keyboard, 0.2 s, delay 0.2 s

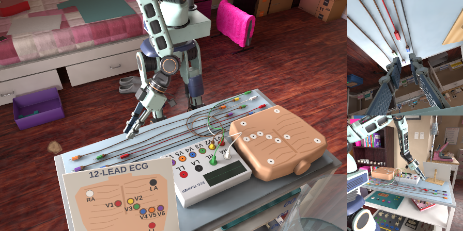R -158 723 675, -52 77 -36, 43 -12 -89, 21. Base. Camera 860, 0 69 72, 100 0 0

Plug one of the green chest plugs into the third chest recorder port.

> a25 f31 w3 q1 j5
